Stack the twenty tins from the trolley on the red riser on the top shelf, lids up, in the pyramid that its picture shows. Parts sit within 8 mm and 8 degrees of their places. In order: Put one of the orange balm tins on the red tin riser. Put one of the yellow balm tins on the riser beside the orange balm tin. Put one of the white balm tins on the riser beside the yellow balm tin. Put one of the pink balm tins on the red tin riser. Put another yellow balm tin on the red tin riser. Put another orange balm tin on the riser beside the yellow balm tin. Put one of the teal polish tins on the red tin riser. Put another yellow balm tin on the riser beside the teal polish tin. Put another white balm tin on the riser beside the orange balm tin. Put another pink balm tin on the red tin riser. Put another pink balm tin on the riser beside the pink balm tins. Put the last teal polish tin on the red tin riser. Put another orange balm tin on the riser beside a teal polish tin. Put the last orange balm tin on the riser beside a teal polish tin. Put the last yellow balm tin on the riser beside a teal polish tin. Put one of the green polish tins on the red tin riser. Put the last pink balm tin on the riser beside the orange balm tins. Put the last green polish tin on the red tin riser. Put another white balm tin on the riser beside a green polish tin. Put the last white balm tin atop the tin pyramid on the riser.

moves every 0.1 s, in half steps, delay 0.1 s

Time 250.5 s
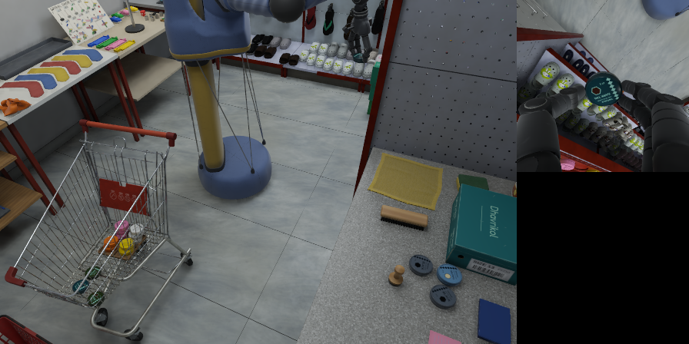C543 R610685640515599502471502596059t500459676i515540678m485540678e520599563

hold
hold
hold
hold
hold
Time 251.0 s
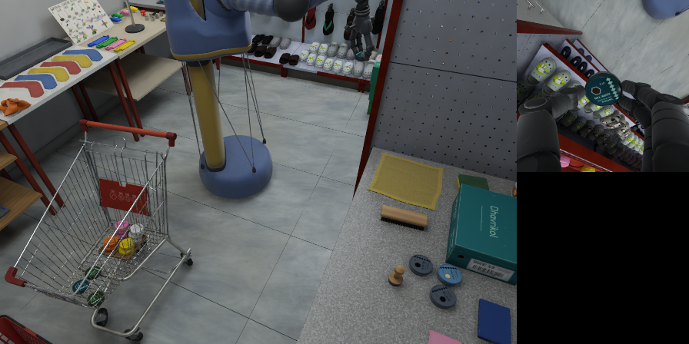C543 R611685643516599503470502595059t500459676i515540678m485540678e523599566

hold
R496496499
R498494499
R517490500e507484508
R542482501e517456520
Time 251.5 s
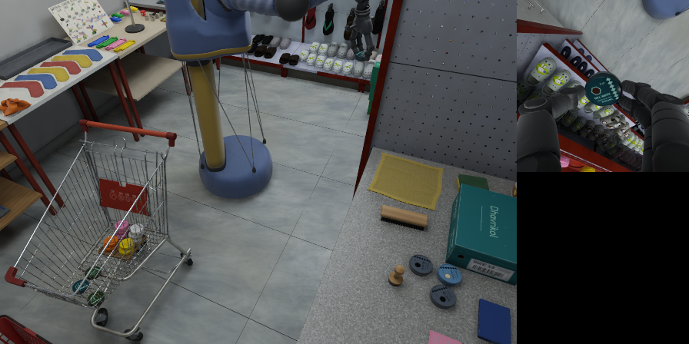C543 R612685643516599503470502595059t500459676i515540678m485540678e523599566

R566474502e527444530
R577472500e535458534
R590470497500500497500e542472537
R599466494e550476543
R603466492e554476548
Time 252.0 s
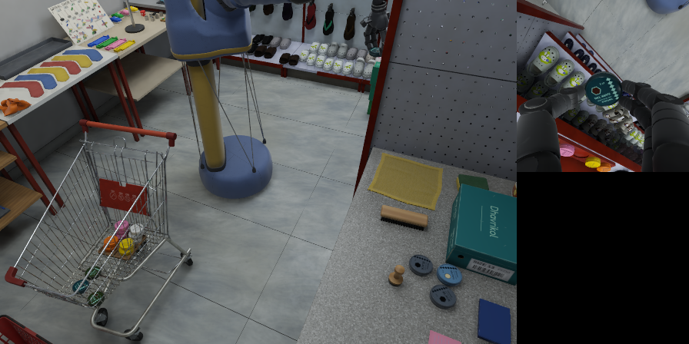C543 R633679642516599503470501595059t500459676i515540678m485540678e535586577

R605468494500500497500e558478553
R608472493e558482556
R606472492e560486560
R606476489500500497500e560490563
R605480486e562494567
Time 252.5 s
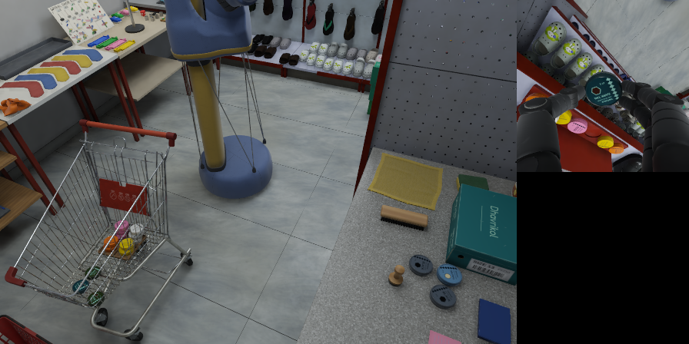C543 R659673639515599504470501595059t500459676i515540678m485540678e548580589

R605482484498500496500e566500572
R605488484e567506580
R602494481499500494500e570514583
R596500479e569524584
R580510477e566528582
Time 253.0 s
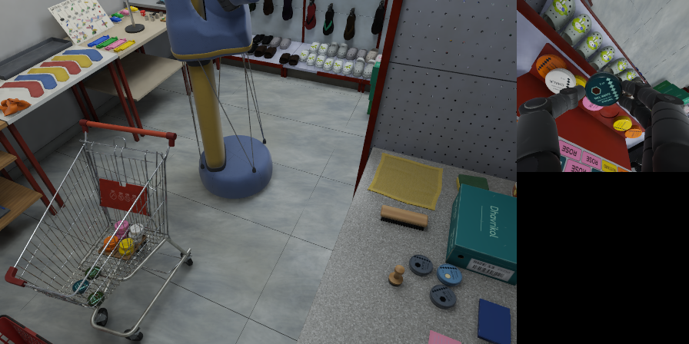C543 R687670633516599505469500595059t500459676i515540678m485540678e565579609

R562518481
R544520485
R524522491
R511514496
hold
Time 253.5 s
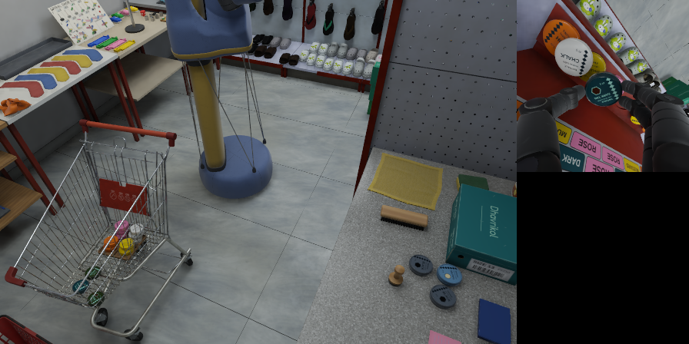C543 R704676628517598505470501595059t500459676i515540678m485540678e578586624

hold
R495496504
hold
hold
hold
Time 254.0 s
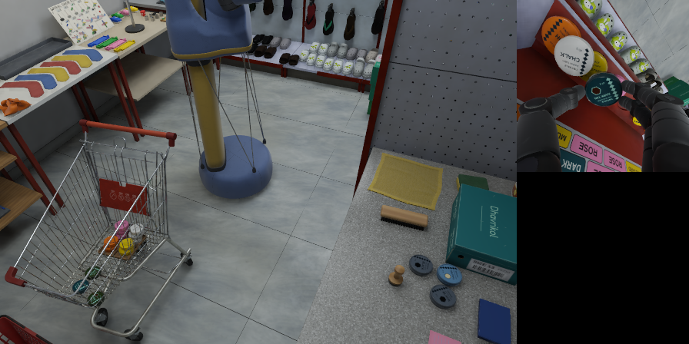C543 R704676628518598505470501595059t500459676i515540678m485540678e578586624

R496498505
hold
hold
hold
R497506500499498502500
R497514498
